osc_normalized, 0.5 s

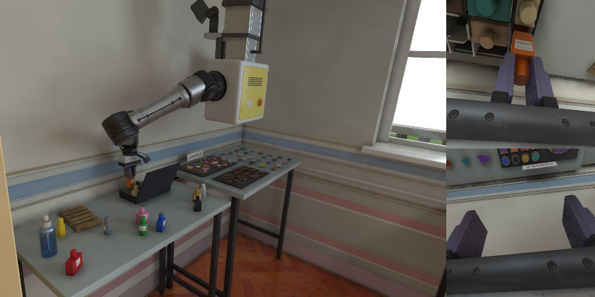R 281 -300 1419, 0 0 -100, 0 100 0, 94. L 380 328 966, 0 0 -100, 4 100 0, 17. Base. Camera -643 1210 1476, 48 -84 -26, -85 -52 7

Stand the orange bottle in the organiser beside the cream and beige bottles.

[0.000, 0.000, 0.000, 0.000, 0.000, 0.000, -1.00, 0.001, -0.002, -0.312, 0.000, 0.000, 0.000, 0.99, 0.000, 0.000, 0.000]
